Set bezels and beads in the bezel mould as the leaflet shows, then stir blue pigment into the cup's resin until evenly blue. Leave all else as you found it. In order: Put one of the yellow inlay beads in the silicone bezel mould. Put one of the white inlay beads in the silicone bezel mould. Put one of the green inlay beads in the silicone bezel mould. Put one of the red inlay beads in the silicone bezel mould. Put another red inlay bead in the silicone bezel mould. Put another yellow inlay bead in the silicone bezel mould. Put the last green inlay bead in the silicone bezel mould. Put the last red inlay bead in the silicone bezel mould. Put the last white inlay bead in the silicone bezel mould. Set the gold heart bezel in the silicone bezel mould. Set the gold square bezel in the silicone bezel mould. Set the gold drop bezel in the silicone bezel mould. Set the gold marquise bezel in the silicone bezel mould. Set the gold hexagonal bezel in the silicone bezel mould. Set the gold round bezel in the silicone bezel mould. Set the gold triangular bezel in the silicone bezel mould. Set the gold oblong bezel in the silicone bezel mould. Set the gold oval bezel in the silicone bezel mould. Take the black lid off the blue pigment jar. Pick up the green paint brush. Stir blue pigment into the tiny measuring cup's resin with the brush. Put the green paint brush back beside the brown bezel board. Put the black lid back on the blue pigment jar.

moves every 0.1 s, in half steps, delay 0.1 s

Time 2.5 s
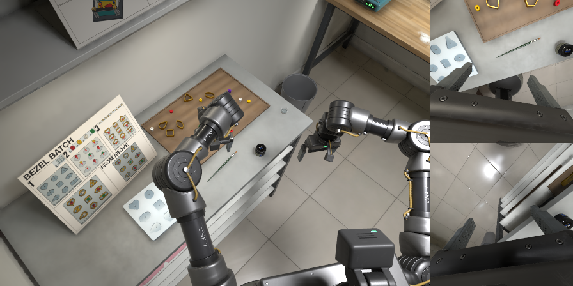C559 R608793413500600500402500480110e661716385 L509772404500600500598500520110e486699347

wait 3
Re500498502 Le496496502
hold
R500502500e502492504 L500502500e492492503
Re502492504 Le491492505
Re502488504 Le489486505
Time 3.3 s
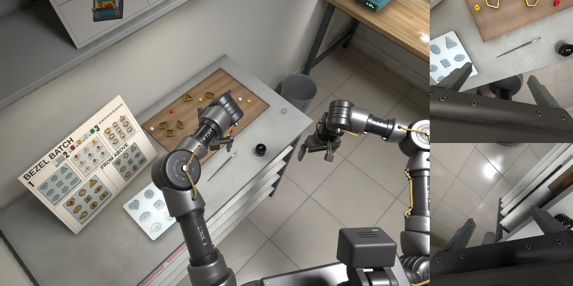C559 R608793413500600500402500480110e661714386 L509772404500600500598500520110e484697348

Re502488504 Le489488505
Re501486506 Le489486505
Re501486506 Le489484507
Re499486506 Le491482507
Re499484506 Le491484507
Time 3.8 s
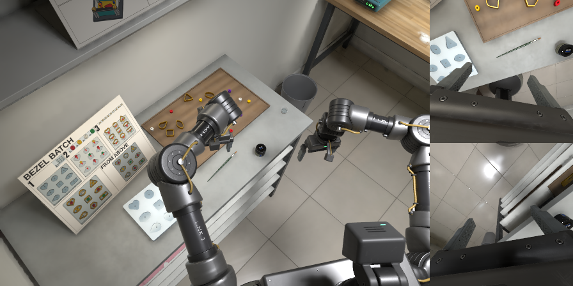C559 R608793413500600500402500480110e661711387 L509772404500600500598500520110e482694349

Re499484506 Le491484507
Re499484506 Le491482507
Re499484506 Le491482507
Re498482504 Le493482507
Re498484504 Le493484507
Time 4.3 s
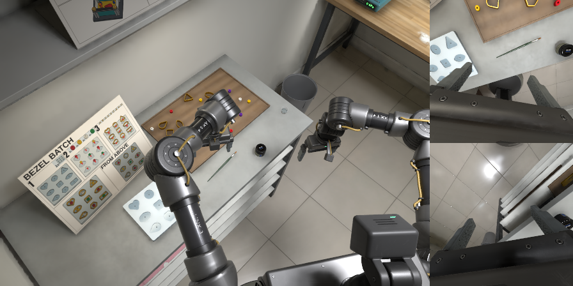C559 R608793413500600500402500480110e660707388 L509772404500600500598500520110e480690351

Re498484504 Le495482508
Re498482504 Le495482508
Re496482504 Le495480508
Re496482502 Le497482508
Re496482502 Le497482506
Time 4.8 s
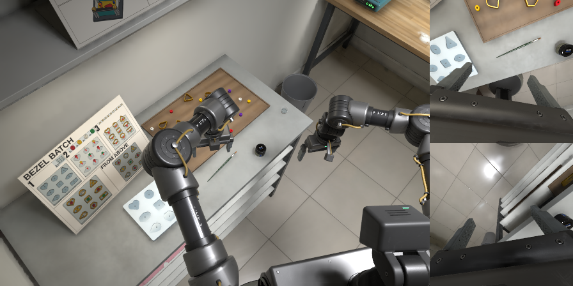C559 R608793413500600500402500480110e659703389 L509772404500600500598500520110e479685353

Re496484502 Le497484506
Re496484502 Le499482506
R500498500e494482501 Le499482506
Re496486500 L500498500e500484504
Re496488500 Le500488504
